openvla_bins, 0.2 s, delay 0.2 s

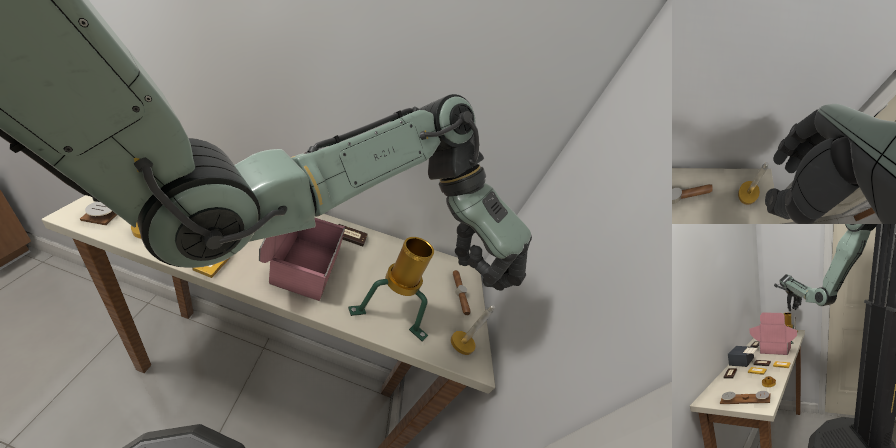R 254 76 541, 1 72 69, 70 49 -53, 32, tips 20 30 148, 31 81 150, 8 81 150, -13 48 80. Base. Camera 555, 18 -76 -62

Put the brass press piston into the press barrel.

140 141 130 121 118 139 47 129 135 126 127 124 127 128 125 126 128 129 126 128 128 128
